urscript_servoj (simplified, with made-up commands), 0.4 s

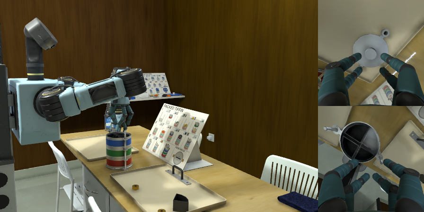R joints 107 21 -93 99 -72 93 -45, 409 -25 234, -5 -3 -100, 54 -84 0, 52, tips 19 -34 131, 19 34 131, -19 11 131, -19 -11 131. L joints 95 47 -107 86 -86 76 71, 530 257 84, 0 0 -100, 84 54 0, 40, tips 19 28 131, 19 -28 131, -19 -28 131, -19 28 131. Torso joints 628. Base. Camera -167 -1255 524, 54 83 -16, 84 -54 1
right: servoj([1.8665, 0.3741, -1.6180, 1.7310, -1.2506, 1.6289, -0.7835])
right: rq_move(137)
right: set_thumb([0.019, -0.034, 0.131])
right: set_index([0.019, 0.034, 0.131])
right: set_middle([-0.019, 0.011, 0.131])
right: set_ring([-0.019, -0.011, 0.131])
left: servoj([1.6505, 0.8186, -1.8675, 1.5058, -1.5046, 1.3335, 1.2426])
left: rq_move(165)
left: set_thumb([0.019, 0.028, 0.131])
left: set_index([0.019, -0.028, 0.131])
left: set_middle([-0.019, -0.028, 0.131])
left: set_ring([-0.019, 0.028, 0.131])
set_torso([0.628])
set_base([0.000, 0.000, 0.0000])

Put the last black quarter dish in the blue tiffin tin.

right: servoj([1.8965, 0.7121, -1.6926, 1.9201, -1.2294, 1.5822, -0.1441])
right: rq_move(136)
left: servoj([1.6505, 0.8184, -1.8678, 1.5062, -1.5054, 1.3333, 1.2435])
left: rq_move(164)
set_base([0.000, 0.000, 0.0002])
